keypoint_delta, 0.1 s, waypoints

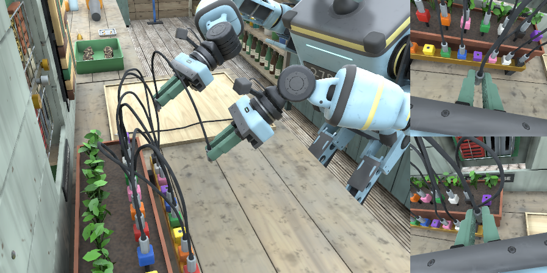R -105 367 779, -72 51 -47, -55 0 84, 13. L 15 410 622, -75 65 -13, -17 0 98, 13. Base. Camera 577, 0 52 86, 100 0 0

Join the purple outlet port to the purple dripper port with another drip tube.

R446518484493500511507500490 L440521485494490485490490511 B500500500
